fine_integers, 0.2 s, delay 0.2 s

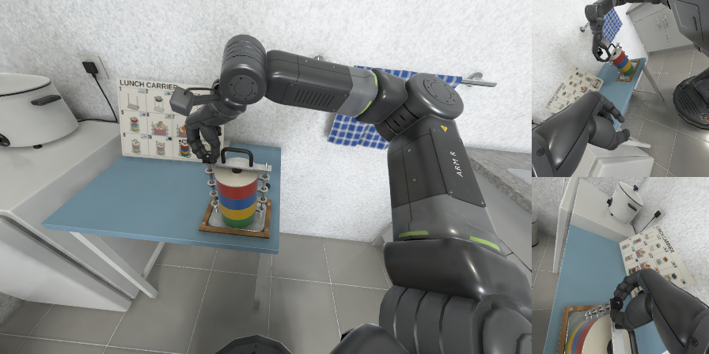R 509 -123 1025, 0 0 -100, 92 40 0, 23, tips 15 26 124, 23 64 125, 7 64 126, -10 40 66, -22 39 60. L 394 338 1102, 0 -1 -100, -25 97 -1, 5, tips 15 -32 124, 15 -62 126, 6 -43 74, -10 -40 66, -22 -39 59. Base. Head -31 35. Camera 143 -45 1282, 61 -43 -67, -52 -85 8
50893,-12296,102494,-17247,-26257,-84,2272,1499,2642,12429,2350,6392,12542,667,6436,12565,-1000,4003,6590,-2164,3873,5978,39356,33770,110180,4018,-31138,128,537,1537,-3217,12438,1534,-6166,12577,630,-4342,7450,-974,-4021,6590,-2155,-3942,5947,0,0,0,-5482,6043

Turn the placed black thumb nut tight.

50865,-12306,102477,-17244,-26252,-84,478,1648,4303,11967,2277,5585,12233,596,5568,12216,-1000,4003,6290,-2009,3874,5570,39345,33758,110187,4018,-31150,110,556,1524,-3172,12450,1526,-6157,12577,611,-4353,7444,-977,-4022,6663,-2123,-3873,5974,11,-1,-3,-5479,6043
